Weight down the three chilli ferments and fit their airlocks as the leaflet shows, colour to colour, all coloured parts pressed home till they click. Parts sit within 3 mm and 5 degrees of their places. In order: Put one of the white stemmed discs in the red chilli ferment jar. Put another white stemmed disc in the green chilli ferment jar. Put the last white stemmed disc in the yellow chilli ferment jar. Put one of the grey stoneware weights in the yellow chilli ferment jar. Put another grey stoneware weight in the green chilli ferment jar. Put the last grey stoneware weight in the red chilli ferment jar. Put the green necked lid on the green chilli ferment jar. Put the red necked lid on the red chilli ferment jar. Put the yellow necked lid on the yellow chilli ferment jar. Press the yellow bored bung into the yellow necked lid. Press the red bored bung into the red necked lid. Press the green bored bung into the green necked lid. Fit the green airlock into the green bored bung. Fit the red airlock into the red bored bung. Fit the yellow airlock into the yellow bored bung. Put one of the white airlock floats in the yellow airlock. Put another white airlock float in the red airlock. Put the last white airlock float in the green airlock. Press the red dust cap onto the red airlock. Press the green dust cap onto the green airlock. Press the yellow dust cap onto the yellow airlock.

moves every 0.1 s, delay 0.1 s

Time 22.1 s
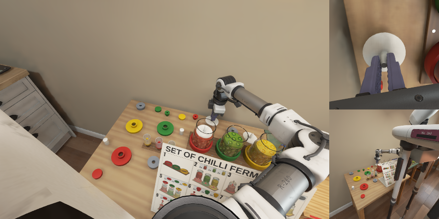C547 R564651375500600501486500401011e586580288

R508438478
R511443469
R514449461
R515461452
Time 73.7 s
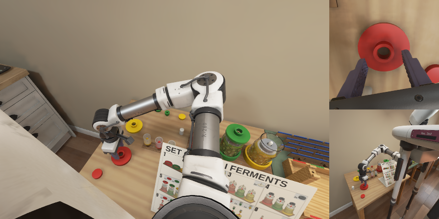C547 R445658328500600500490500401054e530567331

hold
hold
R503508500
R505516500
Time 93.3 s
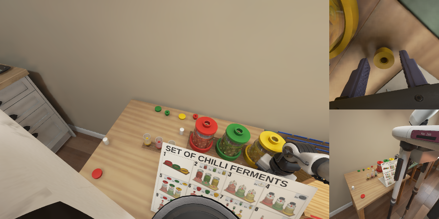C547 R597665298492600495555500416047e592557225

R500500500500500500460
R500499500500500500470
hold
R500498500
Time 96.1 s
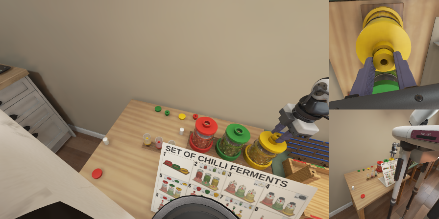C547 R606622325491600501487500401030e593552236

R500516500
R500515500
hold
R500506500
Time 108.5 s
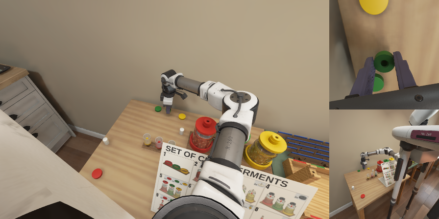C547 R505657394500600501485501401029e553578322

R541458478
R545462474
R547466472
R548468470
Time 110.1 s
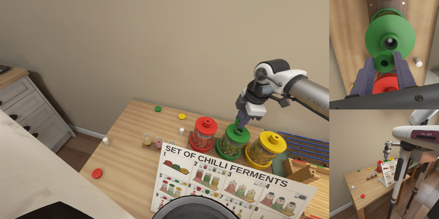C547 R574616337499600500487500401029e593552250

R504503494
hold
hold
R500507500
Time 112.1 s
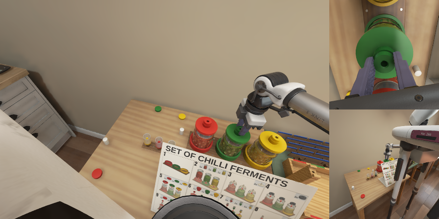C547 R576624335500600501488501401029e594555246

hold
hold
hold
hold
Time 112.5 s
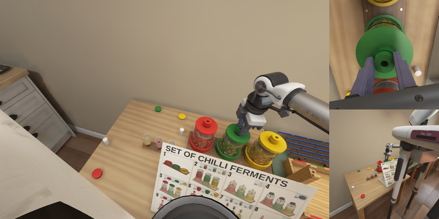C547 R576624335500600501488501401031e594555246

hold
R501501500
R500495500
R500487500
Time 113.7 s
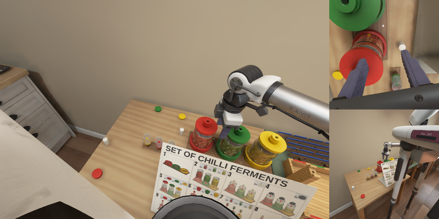C547 R549616329500600500488500401052e593551249

R444521499500499501500
R446527503
R450533506500499501500
R453536508500499500500
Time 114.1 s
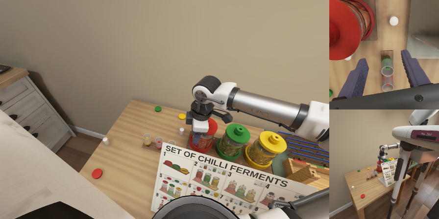C547 R525626329500600500488500401052e591552264

R458536509
R465534509
R475528507
R485521505501499501500
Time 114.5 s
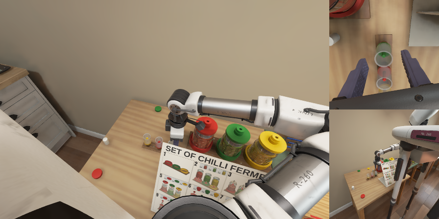C547 R509641332501600500489500401052e584557285

R492513503
R497506501
R499501500500500500500
hold
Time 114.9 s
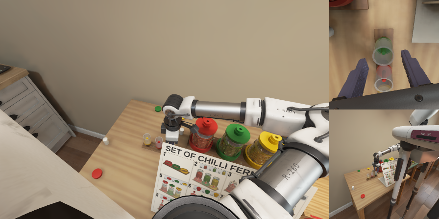C547 R506645333500600500490500400052e582561291

hold
R501507501
R502515501
R502521500
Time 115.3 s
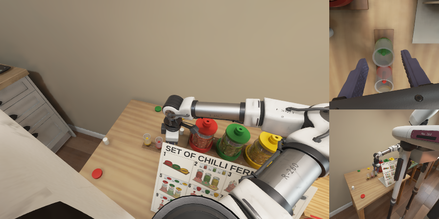C547 R506647333500600500490500400052e582561291

R501522500
R500519500
R500514500500500500460
R500507500500500500460
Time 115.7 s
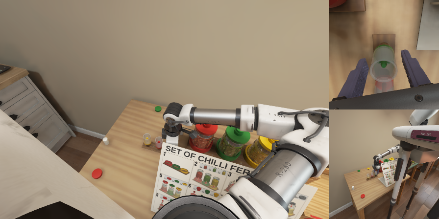C547 R506656333500600500490500400052e582566293

R500502501500500500460
hold
hold
R500500500500500500460
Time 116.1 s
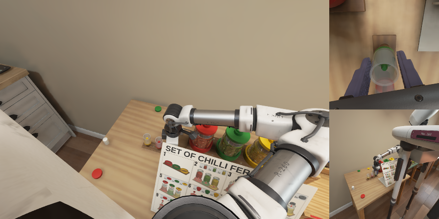C547 R506657333500600500490500400035e582567293

hold
hold
R500498500
R500489500
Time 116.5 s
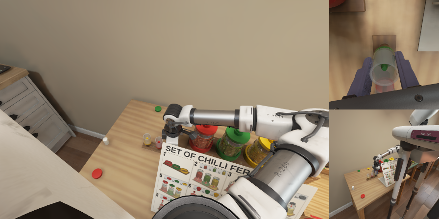C547 R506657333500600500490500400034e582567293

R500478499
R504470496
R509466493e508483481
R520461487
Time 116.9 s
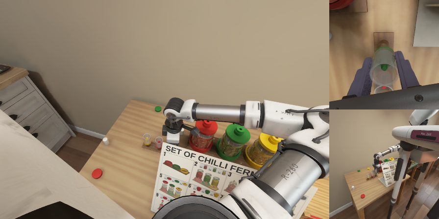C547 R507649333500600500490500400034e582562291

R532458483
R542457483
R547460487
R551464493499501500500
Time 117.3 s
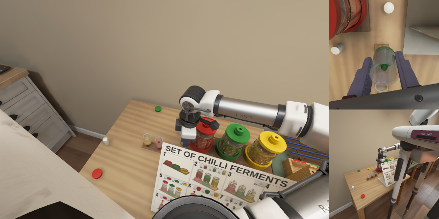C547 R521629326500600501490501400034e589553272

R555467499
R557470504500501499500
R558473508500501499500
R559476512
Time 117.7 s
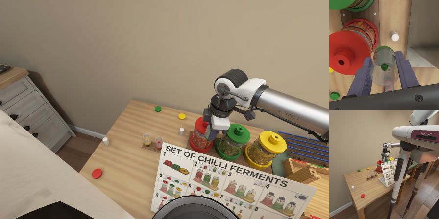C547 R544616326500600501489501401034e592550251

R558478514500501500500
R553483514
R545488513500501499500
R533495511
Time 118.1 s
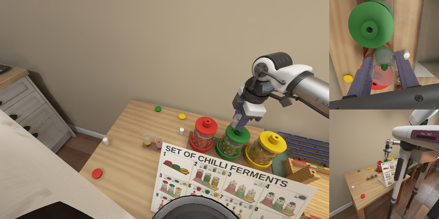C547 R565608331499600500488500401034e592550244

R522500508
R511501504
R504500502
hold
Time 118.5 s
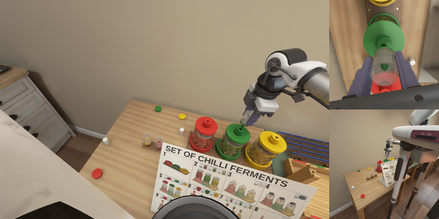C547 R576607334500600500487500401034e593551245

hold
R499509500
R500517501
R500520501
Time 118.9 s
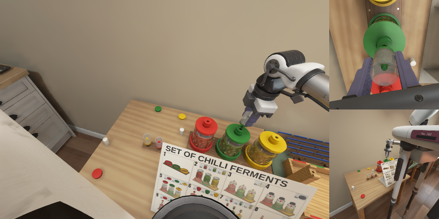C547 R576609335500600500487500401034e593552246

R500519501
R500519500
R500516500
R500512500
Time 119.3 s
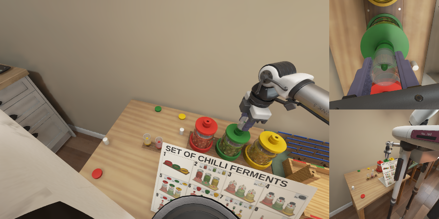C547 R576616335500600500487500401034e594555246

R500510500
R500506500
R500502500
R500501500
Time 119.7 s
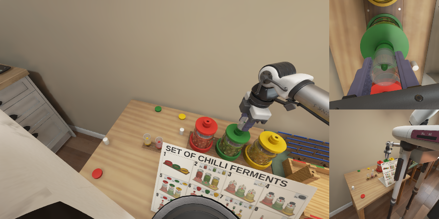C547 R576616335500600500487500401034e594555246

hold
hold
R500501500500500500516
hold
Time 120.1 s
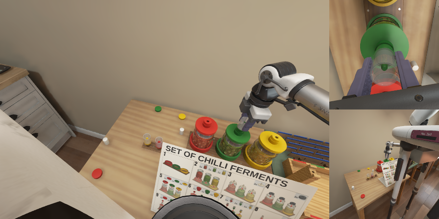C547 R576616335500600500487500401034e594555246

hold
hold
hold
hold
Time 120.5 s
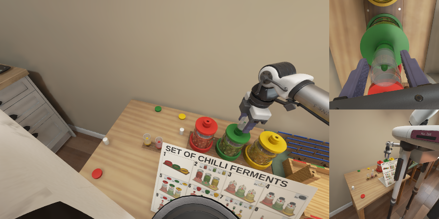C547 R576616335500600500487500401050e594555246

R500494500
R500485500
R499477500
R499475500
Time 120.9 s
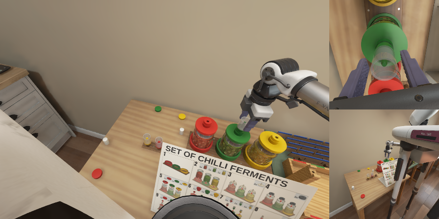C547 R576612335500600500487500401050e594554246

R492481501
R482491501
R468501501
R455507502
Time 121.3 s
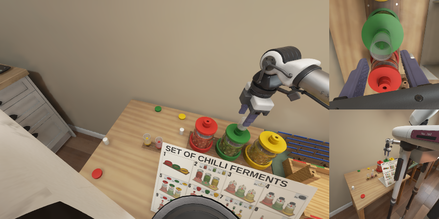C547 R570606335500600500487500401050e592550247

R446512502
R443515502
R442518502
R442520502
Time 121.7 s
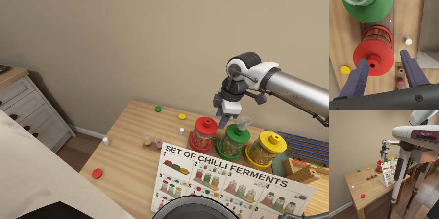C547 R548611336501600500487500401050e591549255

R443523502
R444524502
R445527502500499501500
R446529502
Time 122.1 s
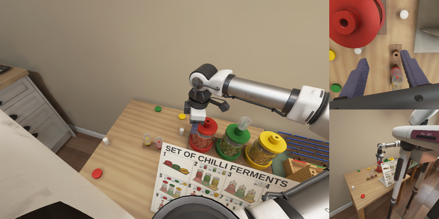C547 R524621337501600500487500401050e588549271

R448531502500499501500
R449533502
R454533502
R461531502
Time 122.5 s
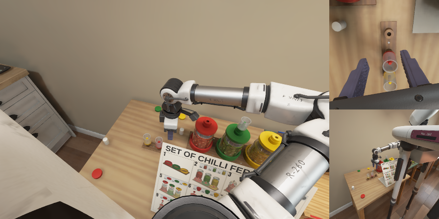C547 R502635337500600499489499401050e579553291

R472526502
R482520501
R491513500501499500500
hold
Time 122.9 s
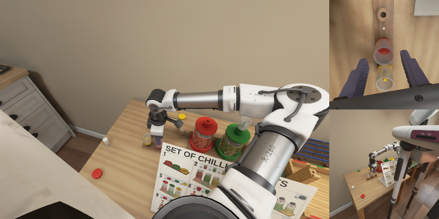C547 R492645338500600499489499401050e571558304

hold
hold
hold
R501507501
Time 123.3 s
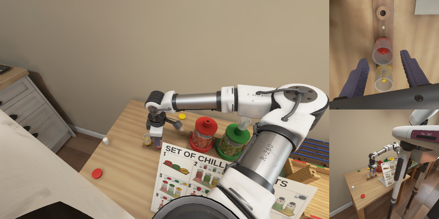C547 R491645338500600500489500401050e571559305

R502514501
R502520501
R501522501
R500520500
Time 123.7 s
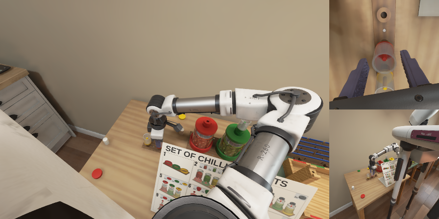C547 R492652338500600500489500401050e571562306

R500514500500500500460
R500507500500500500460
R500502500500500500460
hold
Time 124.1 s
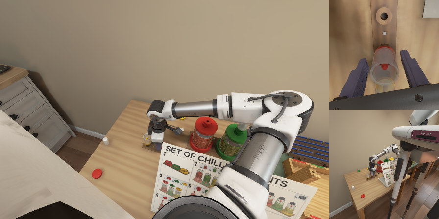C547 R492657338500600500490500401050e570565307

hold
R500500500500500500462
R500499500
R500490500
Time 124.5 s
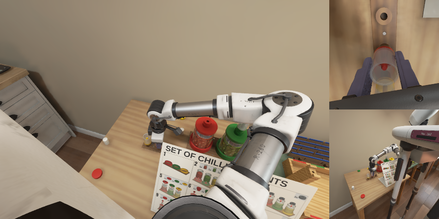C547 R492657338500600500490500401034e570565307

R500479500
R504470501
R510464502
R520458505
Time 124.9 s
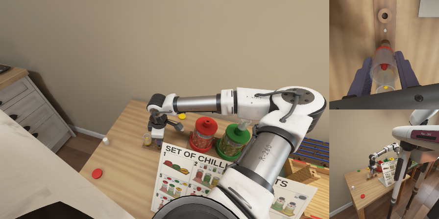C547 R493647339500600500490500401034e571561305

R528453507
R535452507500501500500
R540454507
R545457507499501500500e520495464
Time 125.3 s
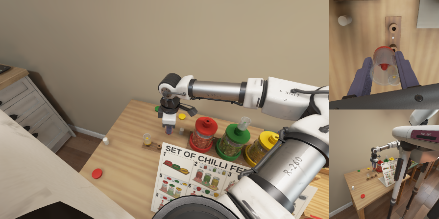C547 R505628341500600501489501401034e578551293

R548461506499501500500e521508467
R552466505e519508467
R554471505e514502469
R550478503
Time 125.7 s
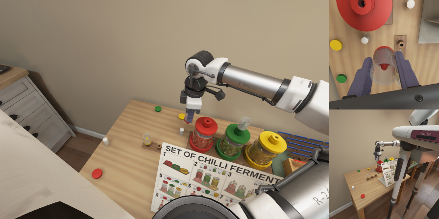C547 R526612344499600500488500401034e586551278

R544485502500501499500
R533494502
R522500502
R511502501
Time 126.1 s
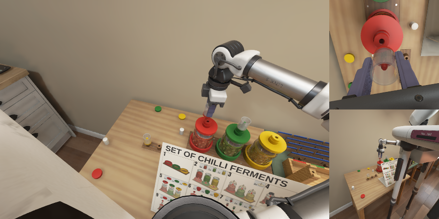C547 R542607345500600500487500401034e590551268

hold
hold
hold
R500508500
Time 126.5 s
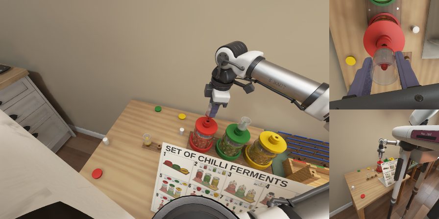C547 R544607345500600500487500401034e590552267

R501516501
R501520501
R500520500
R500518500
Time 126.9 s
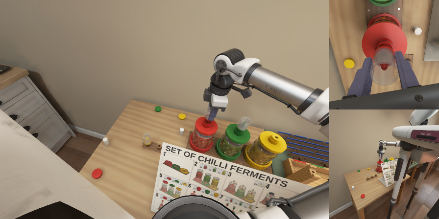C547 R545613345500600500487500401034e591554267

R500516500
R500511501
hold
R500506500
